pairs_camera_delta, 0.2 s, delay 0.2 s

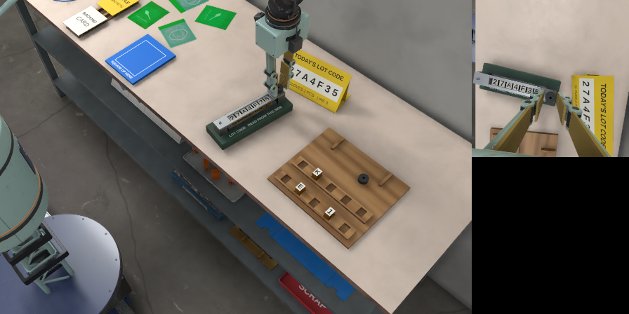R 124 -212 1443, 3 57 82, 76 -55 36, 35. Base. Camera 1986, -3 -57 -82

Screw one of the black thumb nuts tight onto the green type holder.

position x=+0 y=+0 z=+0 rotation rx=-0.9 ry=-21.1 rz=-30.4 grip=+1 | base forward=+0 left=+0 turn_left=+0.0
